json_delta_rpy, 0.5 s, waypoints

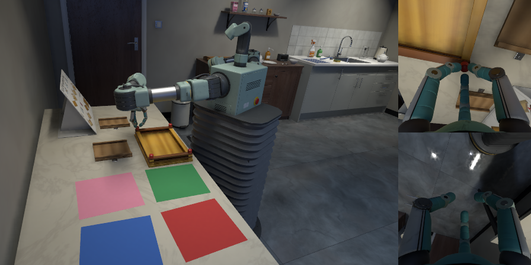R 382 -301 121, 0 0 -100, 50 86 0, 42, tips 0 -29 147, 25 15 146, -25 14 147. L 423 317 78, 0 0 -100, -26 97 0, 16, tips 0 15 147, 14 -8 147, -14 -8 147. Base. Camera -637 1190 693, 53 -73 -43, -78 -62 9

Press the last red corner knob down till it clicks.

{"right": {"thumb": {"thumb_x": 0.0, "thumb_y": -0.1, "thumb_z": 0.0}, "index": {"index_x": 0.1, "index_y": 0.1, "index_z": -0.1}, "middle": {"middle_x": -0.2, "middle_y": 0.0, "middle_z": -0.1}}, "left": {"position": {"x": -0.2, "y": -0.4, "z": 5.4}, "rotation": {"roll": 0.1, "pitch": 0.0, "yaw": 0.0}, "grip": 0.00, "thumb": {"thumb_x": 0.0, "thumb_y": -11.3, "thumb_z": 0.0}, "index": {"index_x": -10.1, "index_y": 5.4, "index_z": 0.2}, "middle": {"middle_x": 9.1, "middle_y": 5.4, "middle_z": 0.2}}}
